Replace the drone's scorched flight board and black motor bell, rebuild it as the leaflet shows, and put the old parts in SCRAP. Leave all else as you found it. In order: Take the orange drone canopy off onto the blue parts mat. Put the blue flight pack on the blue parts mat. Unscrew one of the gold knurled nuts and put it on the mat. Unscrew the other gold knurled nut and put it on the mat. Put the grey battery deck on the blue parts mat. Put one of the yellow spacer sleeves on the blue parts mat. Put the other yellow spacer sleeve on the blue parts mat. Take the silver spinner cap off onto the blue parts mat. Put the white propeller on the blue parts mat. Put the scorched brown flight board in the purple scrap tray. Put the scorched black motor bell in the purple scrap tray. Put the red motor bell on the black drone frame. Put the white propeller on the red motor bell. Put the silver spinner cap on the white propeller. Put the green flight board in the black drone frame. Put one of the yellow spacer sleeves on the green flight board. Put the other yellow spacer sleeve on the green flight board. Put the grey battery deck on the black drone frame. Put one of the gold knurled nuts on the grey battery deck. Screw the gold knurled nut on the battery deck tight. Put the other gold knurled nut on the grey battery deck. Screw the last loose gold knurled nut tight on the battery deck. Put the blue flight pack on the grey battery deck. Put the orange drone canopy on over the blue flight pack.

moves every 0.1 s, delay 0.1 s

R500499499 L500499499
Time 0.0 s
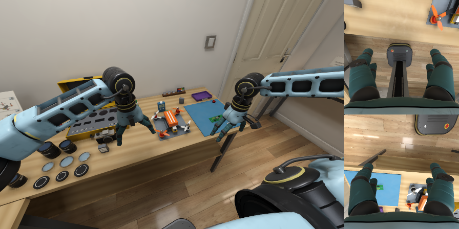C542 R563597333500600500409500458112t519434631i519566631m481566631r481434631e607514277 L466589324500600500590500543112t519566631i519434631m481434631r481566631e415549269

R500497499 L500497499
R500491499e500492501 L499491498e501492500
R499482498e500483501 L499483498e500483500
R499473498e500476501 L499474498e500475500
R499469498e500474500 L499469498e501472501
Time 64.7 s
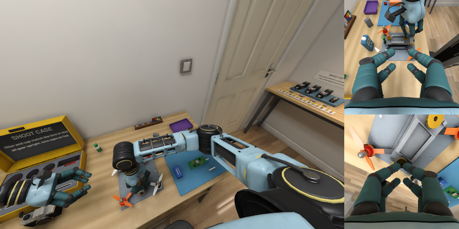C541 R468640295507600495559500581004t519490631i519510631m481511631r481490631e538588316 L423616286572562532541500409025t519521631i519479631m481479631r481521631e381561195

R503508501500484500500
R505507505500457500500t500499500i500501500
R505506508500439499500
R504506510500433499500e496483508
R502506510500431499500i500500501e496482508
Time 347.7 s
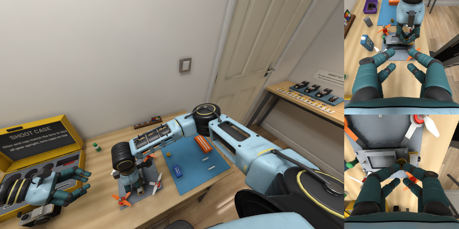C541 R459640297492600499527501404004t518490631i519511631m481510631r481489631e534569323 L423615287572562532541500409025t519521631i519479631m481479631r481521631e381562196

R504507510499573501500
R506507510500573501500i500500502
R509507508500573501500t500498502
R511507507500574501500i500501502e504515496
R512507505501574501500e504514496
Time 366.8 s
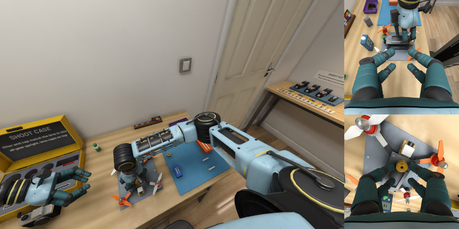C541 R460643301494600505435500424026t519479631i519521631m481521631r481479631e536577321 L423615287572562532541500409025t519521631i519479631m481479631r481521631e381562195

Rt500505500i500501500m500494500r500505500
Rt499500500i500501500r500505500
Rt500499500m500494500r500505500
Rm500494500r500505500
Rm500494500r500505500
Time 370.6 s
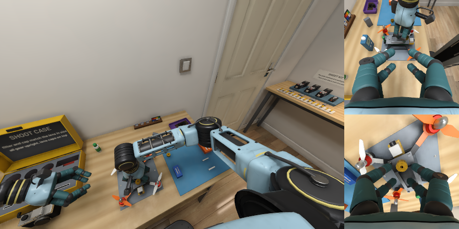C541 R464643303500600507400500500039t519473630i519528630m481521631r481479630e537581320 L423615287572562532541500409025t519521631i519479631m481479631r481521631e381562195

R521484522505494500500
R532493534508490501500i500495500r500499500
R538501542511487501500
R542507545513484502500
R543509546514483502500
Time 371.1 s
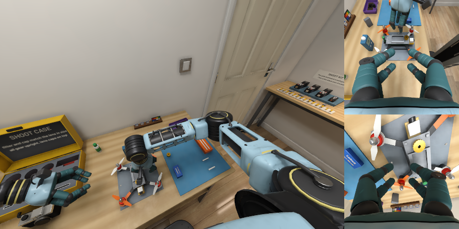C541 R473638314497599516401499489032t519476631i519525631m481524631r481476631e549576324 L423615287572562532541500409025t519521631i519479631m481479631r481521631e381562195

R543509546513483503500e554487500
R542510545513484503500e553487496
R538511541511487503500
R533512535509490503500
R524513525506493502500
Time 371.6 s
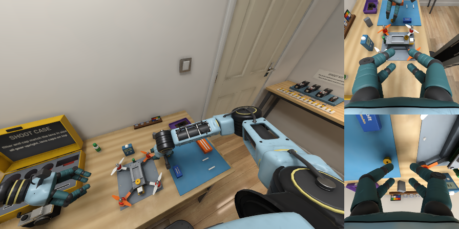C541 R490642334487593533406499465032t519476631i519524631m481524631r481476631e571571323 L423615287572562532541500409025t519521631i519479631m481479631r481521631e381561195

R515513515503495501500
R507509506
hold
hold
hold
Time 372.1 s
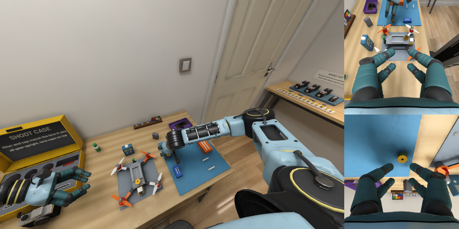C542 R497647341482592536409499458032t519476631i519524631m481524631r481476631e579571321 L423615287572562532541500409025t519521631i519479631m481479631r481521631e381562195

hold
hold
R499508500501500500500
R498516501
R498520500
R500518500
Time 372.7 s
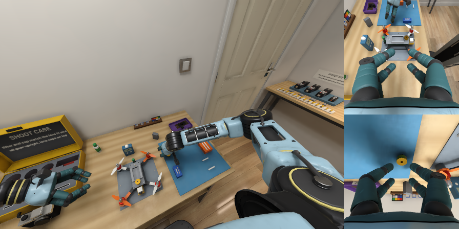C541 R496650342483591537409500458032t519476631i519524631m481524631r481476631e577572321 L423615287572562532541500409025t519521631i519479631m481479631r481521631e381562195

R501512499
hold
hold
hold
Rt500505500i500495500m500495501r500505500
Rm500490501
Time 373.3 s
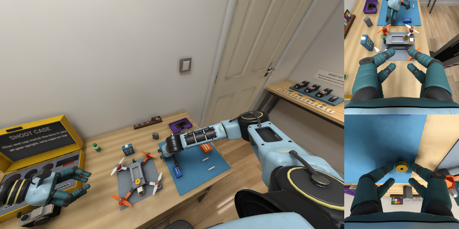C541 R496654342483591537409500458032t519476631i519524631m481524631r481476631e576575321 L423615287572562532541500409025t519521631i519479631m481479631r481521631e381561195

Rt500505500i500495500m500494500r500505500
Rt500505500i500495500m500494500r500505500
Rt500505500i500495500r500505500
Rt500501500i500499500m500499500r500501500
Rt500505498i500491497m500493497r500507497
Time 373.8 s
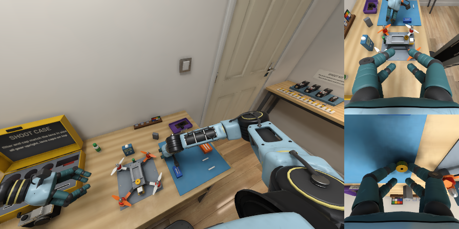C541 R496654342483591537409500458020t519483632i519519632m481515631r481483631e576575321 L423615287572562532541500409025t519521631i519479631m481479631r481521631e381561195

Rt500510496i500484494m500486494r500513495
R500498499t500513494i500479491m500482491r500517492
R500491499t500512495m500487494r500513494
R499482499t500513495i500479491m500490496r500510496
R494474496501497500500m500491496r500509496
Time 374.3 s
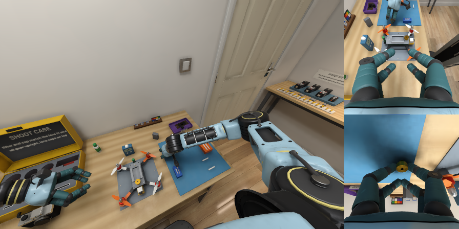C542 R496653342483591537409500458018t519484630i519518631m481505627r481493627e576574321 L423615287572562532541500409025t519521631i519479631m481479631r481521631e381562195

R486470493501492500500
R472472486500487500500e485490508
R461477481500482500500e474492510
R453482477500478500500e467495510
R449484475500475500500e464496509
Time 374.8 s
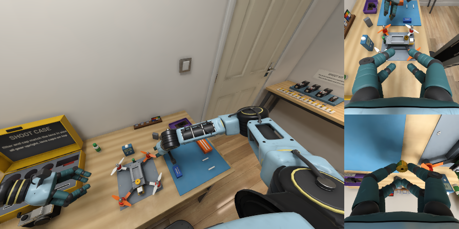C541 R487642338478591535416500446017t519484630i519518631m481505627r481493628e572571323 L423615287572562532541500409025t519521631i519479631m481479631r481521631e381562195

R448485475500473500500e463496507
R449485474500473500500e460496505
R450486475500475501500e460496503
R452488476500478501500
R459493479500482501500
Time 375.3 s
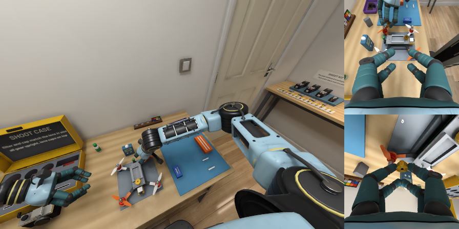C541 R464636327467591524443501418017t519484630i519518631m481505627r481493628e556569326 L423615287572562532541500409025t519521631i519479631m481479631r481521631e381562195

R467499484500487500500
R480507489500491501500
R491511495500495501500
R499509498
hold
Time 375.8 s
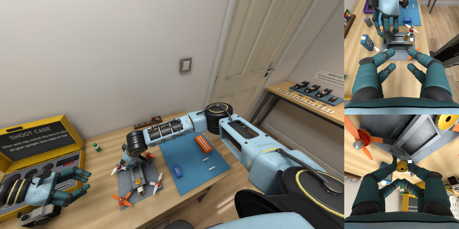C541 R451636320463591517460500408017t519484630i519518631m481505627r481493628e545570325 L423615287572562532541500409025t519521631i519479631m481479631r481521631e381561195

hold
hold
R503504499
R504508499
R504512500
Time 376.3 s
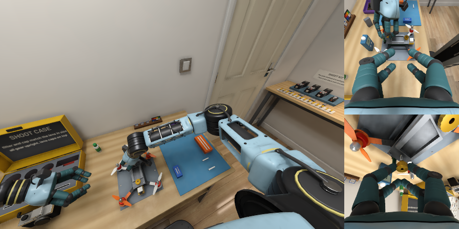C541 R451638320462591517460500408017t519484630i519518631m481505627r481493628e545570325 L423615287572562532541500409025t519521631i519479631m481479631r481521631e381561195

R503511500
R502508500
hold
hold
hold
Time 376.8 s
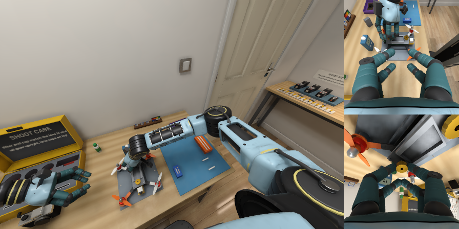C541 R451642320462591517460500408017t518484631i519517631m481505627r481493628e545572325 L423615287572562532541500409025t519521631i519479631m481479631r481521631e381561195

R502502501500513499500
R503502502500527499500
R503502502500537499500
R504502502500540500500e481509493
R504501502500541500500e480509492
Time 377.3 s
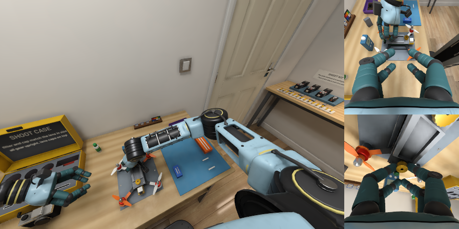C541 R452642321470592526434500424017t518484631i519518631m481505627r481493628e542574324 L423615287572562532541500409025t519521631i519479631m481479631r481521631e381562195

R505500501500541501500e479509491
R505500501501541500500e477509490
R505500500501540500500
R505500500500540500500
R505500500500541500500
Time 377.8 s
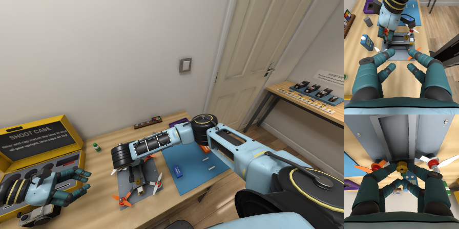C541 R454642322490591539403500476017t518484631i519518631m481505627r481493628e533578320 L423615287572562532541500409025t519521631i519479631m481479631r481521631e381561195

R506500499500541500500
R505500499501539500500
R504500499501527500500
hold
hold
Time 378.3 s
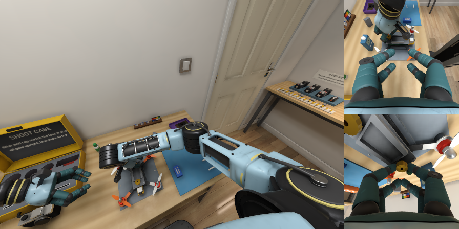C541 R456642322511591539404500528017t518484631i519517631m481505627r481493628e525582314 L423615287572562532541500409025t519521631i519479631m481479631r481521631e381561195

hold
R502501499500501500500t501509497i500484494m500493497r500507497
Rt500503499i500494498m500498499r500502499
Rt500499500i500501500m500501500r500499500
R501500499t500497500i500503500m500503500r500497500
R501497499t500496500i500503500m500503500r500497500
R501493499
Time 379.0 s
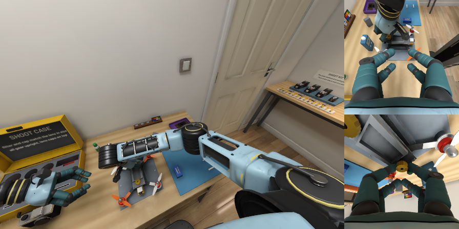C541 R456642322512591539405500530021t517483630i519520631m481507628r481491628e524582314 L423615287572562532541500409025t519521631i519479631m481479631r481521631e381561195

R501488499i500501500
R502485499t501500500i500498500m500506501r500496501
Ri500498500m500508502r500494502
R502494500i500499500m500509502r500493502
R501498500t501500500m500507502r500494502
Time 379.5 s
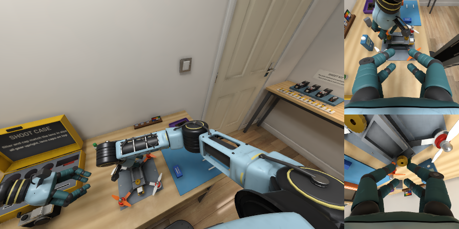C541 R456637322512591539405500530023t518481630i519520631m481513629r481486629e524581314 L423615287572562532541500409025t519521631i519479631m481479631r481521631e381561195

Rt501499501m500505502
Rr500497501
R501499499499496500500t500505500i500495500m500497501r500503501
R499500500498478501500t500505500e511493509
R496500501496457501500t500505500m500495500
